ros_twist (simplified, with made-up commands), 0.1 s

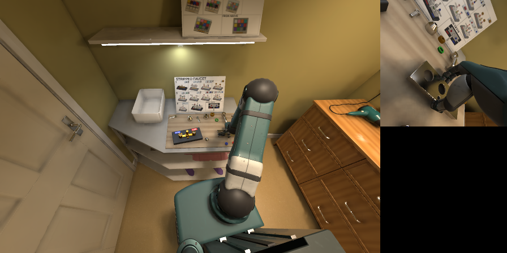R 510 -248 25, -4 -20 -98, 97 -25 1, 55, tips 14 10 124, 24 80 126, 6 81 125. Base. Head -12 52. Camera 14 157 821, 61 -13 -78, -21 -98 0

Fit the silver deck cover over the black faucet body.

twist: {linear: {x: 0.000, y: -0.001, z: 0.007}, angular: {x: 0.58, y: -0.23, z: -0.87}}
gripper: {position: 0.040}
thumb: {thumb_x: 0.000, thumb_y: 0.000, thumb_z: 0.000}
index: {index_x: 0.000, index_y: 0.000, index_z: 0.000}
middle: {middle_x: 0.000, middle_y: 0.000, middle_z: 0.000}
cmd_vel: {linear: {x: 0.000, y: 0.000}, angular: {z: 0.00}}
head: {pan: 0.00, tilt: 0.00}
